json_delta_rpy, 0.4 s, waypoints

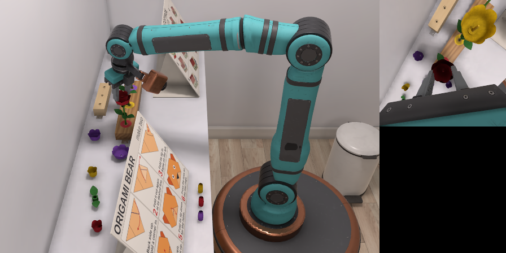R 638 -79 175, 14 -10 -98, -61 -80 0, 41. Base. Camera 296 1019 1048, 7 -74 -67, -100 -10 0

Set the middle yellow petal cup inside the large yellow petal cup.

{"arm": {"position": {"x": -0.1, "y": 0.1, "z": 2.2}, "rotation": {"roll": 0.0, "pitch": -0.1, "yaw": 0.4}, "grip": 0.48}, "base": {"forward": 0.0, "left": 0.1, "turn_left": 0.0}}
